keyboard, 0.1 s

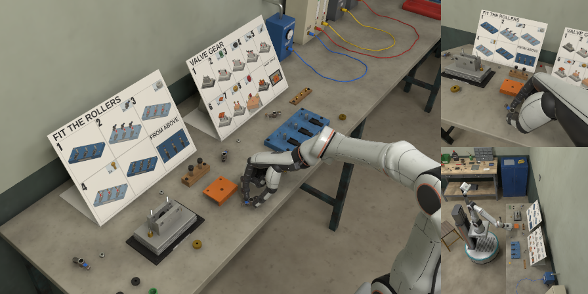R 96 1066 965, -31 91 -26, -72 -5 69, 4, tips 22 49 176, 23 85 178, 9 63 97, -14 58 86, -31 57 78. Base. Camera 1099, 0 67 75, 100 0 0

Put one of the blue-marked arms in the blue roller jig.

> d3 r12 w5 e3 x4
